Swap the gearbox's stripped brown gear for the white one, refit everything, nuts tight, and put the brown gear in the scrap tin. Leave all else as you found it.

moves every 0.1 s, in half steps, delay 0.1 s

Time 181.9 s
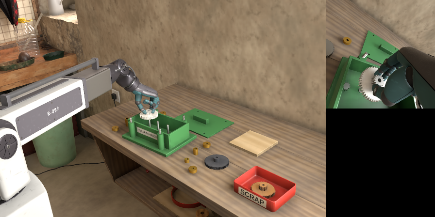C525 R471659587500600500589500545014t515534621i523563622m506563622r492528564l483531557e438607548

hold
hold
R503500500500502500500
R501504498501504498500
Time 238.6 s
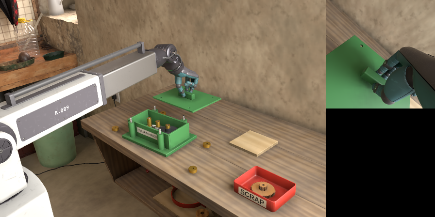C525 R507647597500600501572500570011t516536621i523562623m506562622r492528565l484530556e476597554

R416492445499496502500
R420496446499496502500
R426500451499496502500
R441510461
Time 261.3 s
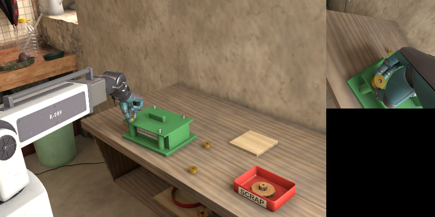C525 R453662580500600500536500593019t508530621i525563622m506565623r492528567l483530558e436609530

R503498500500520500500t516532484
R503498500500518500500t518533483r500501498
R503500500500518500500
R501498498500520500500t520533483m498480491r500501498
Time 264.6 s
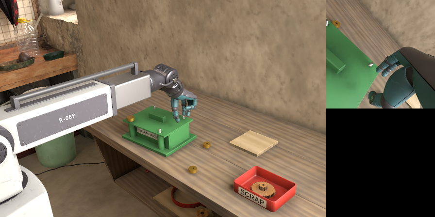C525 R507656563499600500558500581043t515519622i524576623m506576623r491531578l481532570e475604521

R589550473500514497500
R572574477498514499500
R543580486498512499500
R517574496500510497500
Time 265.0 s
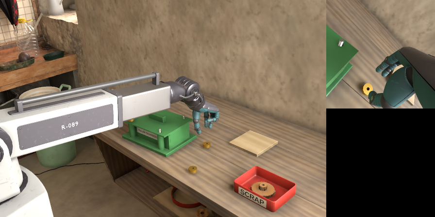C525 R525668557499600500567500575043t515519622i524576623m506576623r491531578l481532570e490613518

R503554500
R499528502500502500500
R499510502
hold
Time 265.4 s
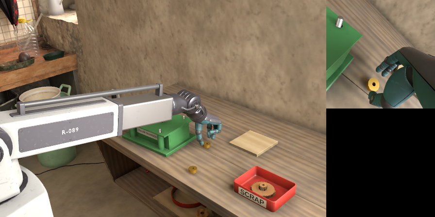C525 R526678557500600500569500572043t515519622i524576623m506576623r491531578l481532570e491623518

hold
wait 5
R500520500t500503500i500491499m500496500
R498536499t500507500i500489500m500493500
R500526500t500510500m500490500
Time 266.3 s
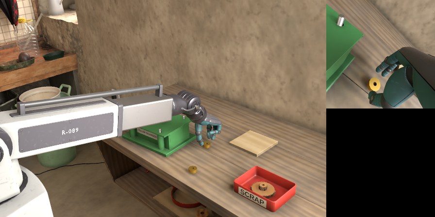C525 R525680557500600500569500572041t515519622i524575623m506576623r491531578l481532570e491624518

Rt500511500i499494500m500489500
Rt500510500i500494499m500495500
Rt500499500i500497500m500499500
Rt501507497i499494499m500496498r500499498l501500499
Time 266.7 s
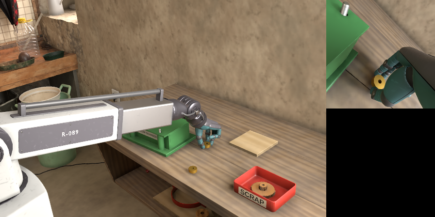C525 R525683557500600500569500572023t515528623i524565623m506566624r491531578l481532570e491627518

R501502498500498500500t502516494i498490498m499490496r500499496l502499496
Rt502516494i498492498m499492496
Rt502517495i499491498m500491497r500499496l502500496
R502500501r500499496l502500496
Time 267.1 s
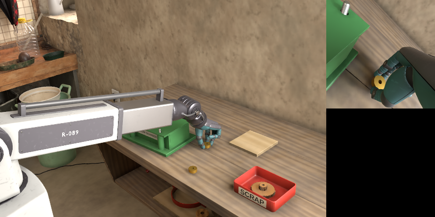C525 R525683557500600500569500573021t515528622i524562623m506565623r492531575l482531567e491627518

Rr500499496l501500496
R500498500r500499496l501499496
R500486500m499492497r500499496l500499496
R502472501500494500500i498493498r500499496l501500496
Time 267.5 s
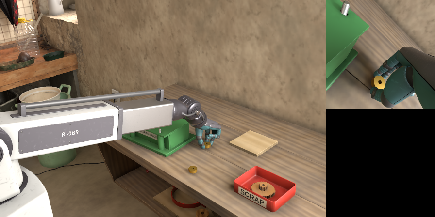C525 R525683557500600500569500573021t515528622i524562623m507565623r492529571l483531562e491627518

R499452502500462500500r500499496
R497436503500430500500t502518494i498492498r500499496
R492432509500414500500t502520493i499490498m500490497r500500496l500500499
R486432520500408500500t502522492i498488497m500489496
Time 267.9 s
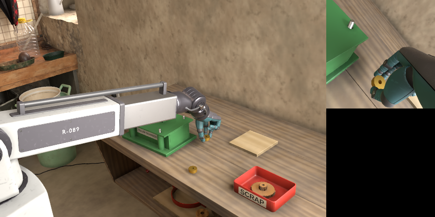C525 R525673557500600500547500588021t515528622i524562623m506565623r492528567l484531558e496619516

R477438530502408501500t502523491
R468446538500406503500m499488495r500500497
R461458543499406502500
R459466549502408501500
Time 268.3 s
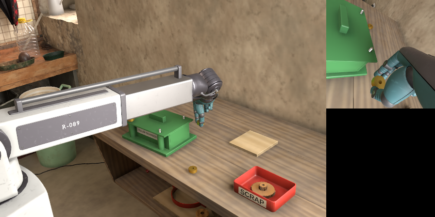C525 R520661562501600500488500599020t515528622i524562623m506565623r492528565l483531557e509608522

R456472552500408503500
R456474549499410502500
R464480540499426502500
R473484532499444502500
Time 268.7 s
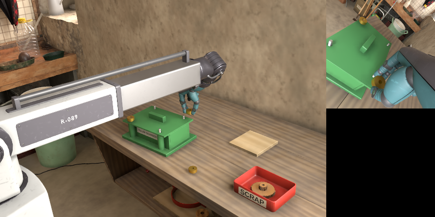C525 R510654573501600500422501562020t515529622i523562623m506565623r492528565l483531557e515602542

R485490518499468502500
hold
hold
hold
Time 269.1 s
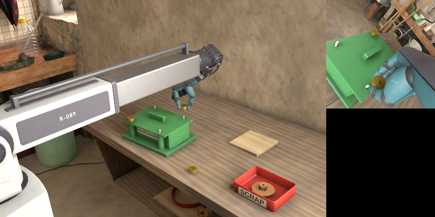C525 R506651578501600500408501539020t515529622i523562623m506565623r492528565l483531557e515600553

R502502501502500501500
R500506500
R498510499
R498512499
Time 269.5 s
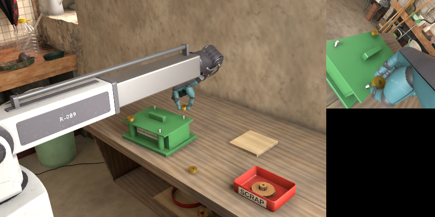C525 R506652578500600500408500539020t515529622i523562623m506565623r492528565l483531557e516601553

R501512498t501522491
R500510497502500501500
R498510499
R498510499
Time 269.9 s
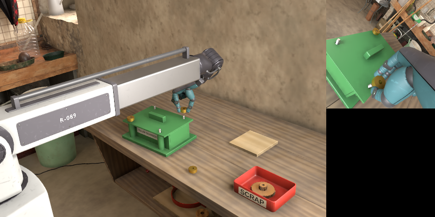C525 R506655578499600501408499539020t515529622i523562623m506565623r492528565l483531557e515603552

R500510500503500500500
R501510498t501521492i499489497
R501508498t501516495i499492498m500491496l500501500
R500506500
